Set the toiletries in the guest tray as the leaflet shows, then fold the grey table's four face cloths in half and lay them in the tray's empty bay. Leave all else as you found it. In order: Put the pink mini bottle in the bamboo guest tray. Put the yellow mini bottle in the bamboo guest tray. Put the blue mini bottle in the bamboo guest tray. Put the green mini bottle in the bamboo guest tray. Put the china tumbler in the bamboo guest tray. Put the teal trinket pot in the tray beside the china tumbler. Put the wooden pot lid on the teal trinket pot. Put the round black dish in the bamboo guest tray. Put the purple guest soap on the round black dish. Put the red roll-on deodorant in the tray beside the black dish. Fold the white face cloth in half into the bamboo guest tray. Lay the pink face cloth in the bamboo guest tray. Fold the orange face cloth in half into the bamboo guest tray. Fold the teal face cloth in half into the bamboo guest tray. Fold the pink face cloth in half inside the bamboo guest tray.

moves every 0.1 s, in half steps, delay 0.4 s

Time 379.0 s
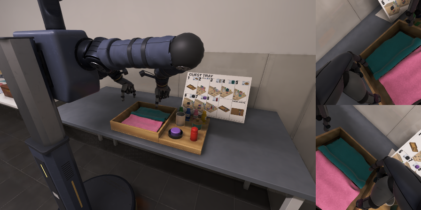C526 R493591439487599492521511597055t515499624i515594625m507544574r490540566l479539560e511512345 L446591460503599485441489420055t515501624i515406626m506456574r490460566l479461559e376565502

hold
hold
hold
hold
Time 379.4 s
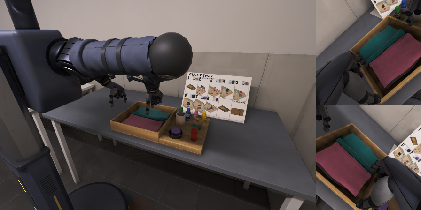C526 R485590424487599493522510597055t515499624i515594625m507544574r490540566l479539560e503511331 L439590445503599486441490420055t515501624i515406626m506456574r490460566l479461559e369565488

hold
hold
hold
hold
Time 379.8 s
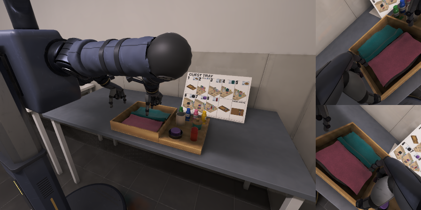C526 R486591425487599492522511597055t515499624i515594625m507544574r490540566l479539560e503511331 L439591446503599485441489420055t515501624i515406626m506456574r490460566l479461559e369565488

hold
hold
R500508502502498498500t500506500i500494500 L504508501502502500500t500493500i500504500
R501518506502496498500t500513500i500488500 L509518504502504498500t500486500i500511500
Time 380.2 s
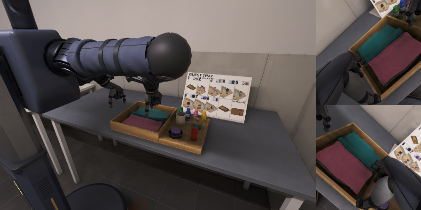C526 R485591424487599492522510597055t515499624i515594625m507544574r490540566l479539560e503511331 L439590446503599485441490420055t515501624i515406626m506456574r490460566l479461559e369565488

R502532513502494498500t500513500i500488500 L515530505504506499500i500511500
R503538517505494497500t500512500i500488500 L519538508506506499500t500488500i500511500
R503542517507492495500t500511500i500488500 L521542506507506497500t500489500i500511500
R503544515507492495500t500510500i500488500 L521544506507508497500t500490500i500512500
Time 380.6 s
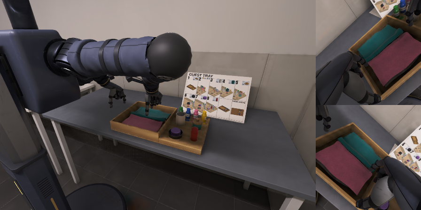C526 R485592425488599493520509597047t515504624i515589625m507544574r490540566l479539560e504512332 L440592446503599486440491421047t515495624i515410626m506456574r490460566l479461559e369565488

R501544516507492495500t500509500i500495500 L519544506507508497500t500492500i500507500
R501544516507492495500t500498500 L521542508507508497500t500498500i500505499r500500499e500500500
R503544517507492495500t501502499i501494499m500500499r500500499l500500499 L521542508507508497500t500501500i500503500r499500500
R503542515505492497500t500501500i500497500m499500500r500500499 L519542508507508497500t501500500i500504500r500500499
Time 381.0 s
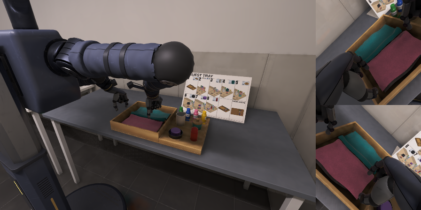C526 R486600428490599496516505599028t515517624i515575625m507544574r490540566l479539560e506518336 L444600447503599490436494423028t515482624i515423626m506456574r490460566l479461559e368566488

R502538511505494497500t500504500i500496500 L513538504505506497500t501492499i501509499m500500498r500500498l500500499
R502532509t501510499i501492499m500500498r500500498l501500498 L509534504504502499500t500499500i500502500m500500501r501500500l501500500
R501530504t500501500i500499500m500500501r500500501l501500500 L505532505t500492499i501507498m500500499r500500499l500500499
R501528504i500502500m500500501 L504530503t499502501i499496501m500500501r500500501l500500501
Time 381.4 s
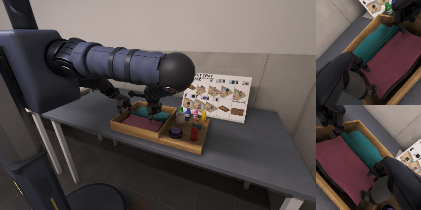C526 R487611432494600500509500600020t515522624i516568625m507544574r490540566l478539559e508524340 L449610449504600495431499428021t515479624i515430626m506456574r490460566l479461559e368567487

R502528502t499497501 L501528504r500500501
R500524502i499503500l500500501 L500526502i499495501e496504499
R500518502 L500520502500500498500
R500512502 L500514500
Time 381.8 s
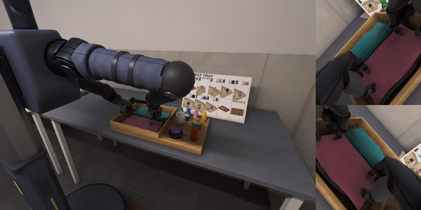C526 R487617433495600502508499600013t516527624i516565625m506544573r490540565l479539558e509528343 L450617450504600497430501428012t515473624i516435625m506456573r490460565l479461559e368569485

R500510500 L500512500
R500510500 L500510502
R500510500 L500510502
R500510500 L500510500
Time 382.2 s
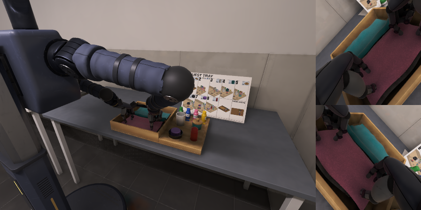C526 R487622434495600502508499600017t515524624i515569625m506544575r490540566l479539560e509531344 L451622451505600497430502428017t515476625i515431626m506456574r490460566l478461560e367570485

hold
hold
L500502500
Lt501500499
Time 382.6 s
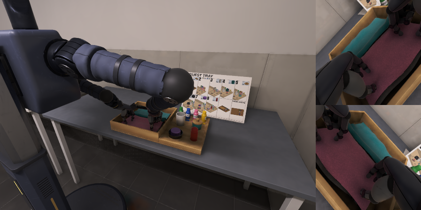C526 R487624434495600502508499600017t515525625i515569625m506544575r490540566l479539560e509532345 L451624451505600497430502428017t515476625i515431625m506456574r490460566l478461560e366571484

hold
R502502502t500499500i500501501 L500502502
R503502505 L501500506
R505502507 L504500509
R504500509 L506500511t500499500
R504500511 L506502511
R504502511t500501500 L504502513i500498500
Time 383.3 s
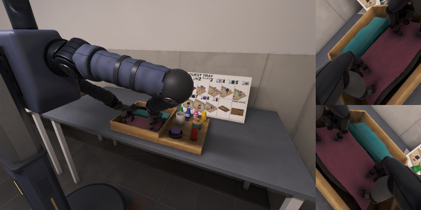C526 R488624434495600502508499600018t515524625i515569626m506544575r490540566l479539560e509533345 L451624451505600497430502428017t515476624i515431625m506456574r490460566l478461560e366571484

R504502509i499501500 L504500511
R504500509t500502499 L504500511t499498500
Rt499503499 Lt499499500i500499500
Ri499502499 Lt499495499i500504499m500500499r500500499l500500499
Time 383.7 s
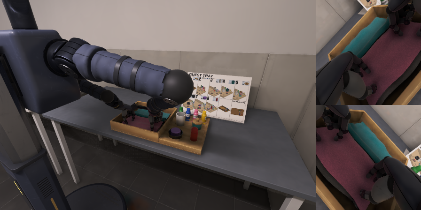C526 R488624436495600502508499600019t515523625i515569626m506544574r490540566l479539560e509534346 L452624453505600497430502428018t516477624i515432625m506456574r490460566l478461560e366571485

Lt500491498i501509498m500500497r500500497l501500497
Lt500489498i501510498
Ri501500500 Lm500500497r500500497
Rt500506499i501494499m500500498r500500499l500500499 Lt500496500i500503500m500500497r500500497l501500497
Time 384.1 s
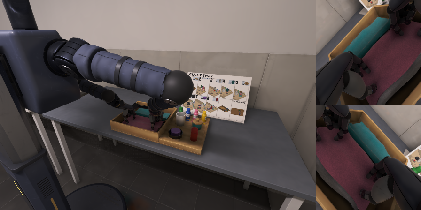C526 R489624437495600502508499600018t515524624i515569625m506544574r490540566l479539560e510534347 L452624454505600497430502428017t515476624i516432625m506456574r490460566l478461560e366570485

Rt501512498i502488498m500500497r500500497l500500497 Lt500500501i500500501m500500497
Rt501516496i502485496m500500497l501500497 Lm500500497r500500497
Rt501511497i501489497m500500497r500500497 Lm500500497r500499498l500499499
Rt500505499i500496499m500500497r500500497l501501497 Li499500500m500500499
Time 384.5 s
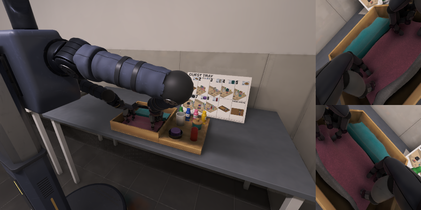C526 R489624437495600502508499600016t515525624i515568625m506544574r490540566l479539560e510534347 L452624455505600497430502428004t516467623i516440623m507456570r490460562l479461556e366570485

Rt500498501i499502502m500500497 Lt500501500i499499500m500500501r499499501l500499501
Rt499496502i499504502m500500497r500500497 Li499499501m500500503
Ri499504502m500500497r500501497l500500498 Lt500502501i500498501m500500503r500500503l500500502
Rr500501498l500501499 Lm500500503l500501502
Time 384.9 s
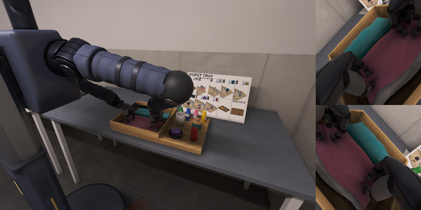C526 R489624437495600502508499600000t516537622i517556622m506544570r490540562l479540556e510534347 L452624455505600497430502428004t516468623i516440624m507456567r491459559l479460554e366570485

Rt500498501m500501500r500501500 Li500499500r500500502l500501502
Rt500498501m500500502r500501502l500500502 Lm500500502r500500502
Ri500502501m500500503r500500503l500499503 Ll500500501
Rm500499503 Lm499500502
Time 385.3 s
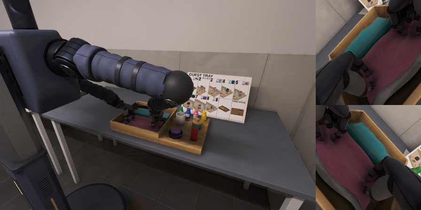C526 R489624437495600502508499600003t515534623i516559624m506544566r490541559l479541553e510534347 L452624454505600497430502428006t516469624i516439625m507456570r490459562l479460556e366570485

Rm500500503r500500502l500499502 Ll500500501
Rr500500502 Lr500500501
Rm500500502l500500502
Ri499501500
R501502504t500495501i499504501m500500502r500500501 L503500505t499504500i499496501m500500501
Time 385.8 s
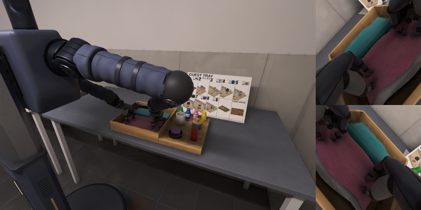C526 R489624437495600502508499600005t515533624i516561625m506544571r490541563l478539557e510534347 L452624454505600497430502428006t516469624i516439625m506457573r490459564l478461558e366570485

R501502506t500490501i499510501m500500502r500500502 L506500509t499509500i499490501r500500501l501500501
R502500509t499486501i499514501m500500502l500500501 L508502512t499512500i499487500m500500502
R502500511t500487500i500513500 L508502512t500511500i500487500
R502502511t500489500i500511500 L508500512t500509500i500489500
R501500508t500492499i500508499l501499501 L506500511t500507500i500492500
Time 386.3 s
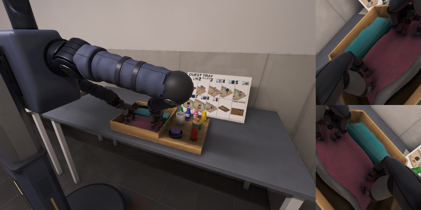C526 R489624438495600502508499600009t515530624i515563625m506543573r490541565l478540558e510534347 L453624455505600497430502428010t515472624i516436625m506457573r490459565l479461558e366570485

R501494504 L505496507i499494500
R500488502t499495500 L501488504t499502500e505488507
R500480502t500501500i500501500 L500478500t499498500i499499500
R500472500t500510500i500492500m500500499r500500499l500500498 L500472500t500489499i501508499m500500498r500500499l500500499
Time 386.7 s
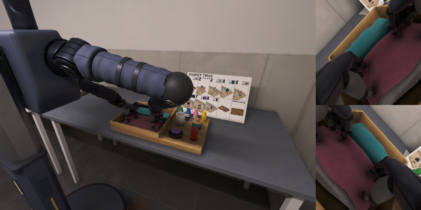C526 R489624440495600502508499600028t515517624i515577625m506543574r490541566l479539560e510535349 L454624458505600497430502428029t516484624i516423625m506457575r490459566l479461559e367570486

R500470500t501518498i501484499m500500497r500500497l500500497 L500472500t501483498i502516498m500500497r500500497l500500497
R498476500t501519497i501483498l501500497 L500474500t501482497i502517498m500500497
R500486500t500495501i500503501m500500502r500500501l500500501 Lt499506501i499496501m500500501r500500502l500500501
Rm500500502 L500496500r500500502l500500502
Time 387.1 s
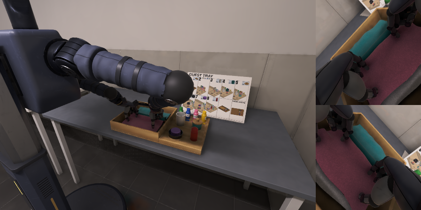C526 R490620440495600502508499600029t515517624i515578625m506543574r490541566l479539560e510533348 L455620458505600497430502428028t515482624i515422625m506457574r490459566l479461559e367567487

Rt499487502m500500502 Lt499513502
Rm500500501 Lr500500501l500500501
Rt500497500i500503500 L498498500t501504500i500497500
R500492498t500490500i500510500 L496492497t500511500i500489500
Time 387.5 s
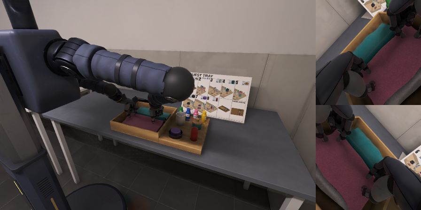C526 R490617440495600502508499600019t515524624i516571625m507543573r491541565l479539559e510532347 L455617458505600497430502428019t515477624i515428625m506457573r490460565l479461558e368566488

R503482496500502502500t500482500i500518500 L492484497498498500500t500519500i500482500
R505472495500506502500t500476500i500524500 L489472494498494500500t500522500i500479500
R506464491498508502500t500478499i500519499 L485462493498492502500t500521498i500483499
R503456486498506502500t500486498i500513498 L482458489496494501500i500487498e502488509
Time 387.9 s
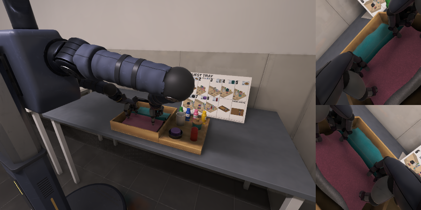C526 R490616440495600502508499600029t515516624i515578626m507543574r490541566l479539559e510531347 L454616458505600497430502428031t515485624i515421625m506457574r490460566l479461559e368566488

R497456481495506503500 L478456486496494501500t500507499
R493456474495506503500 L475456481496494501500
R491454472495506503500t500499500 L474456477493494503500
R489454470493506503500 L472456477493494503500
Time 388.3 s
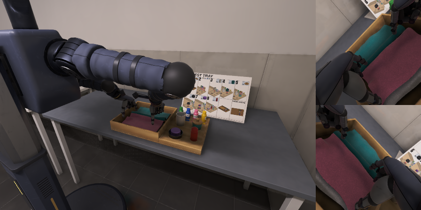C526 R490608438493600501513500599069t515490623i515604624m507543574r490541566l479539559e509526343 L451608456505600495434499425069t515510623i515396624m506457574r490460566l479461559e367565489

R489456470493506505500 L471456479493494503500
R489460472495506505500 L473458479494494501500
R491462474495506503500 L475462481493494503500e510492502
R493472480496504501500 L482472487e511484506
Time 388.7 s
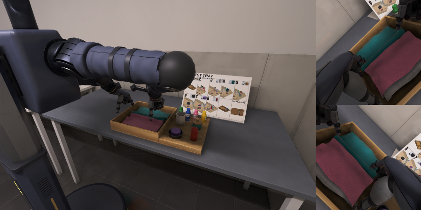C526 R489599432491600498517504598072t515488623i515605624m507543574r490541566l479539559e507519337 L446599452504600491437496422072t515512623i515394624m506457574r490460566l479461559e368564489

R496482489498502502500 L489482492498498502500e509484506
R499492496 L494492497e503490505
R500498498 L498498500
hold
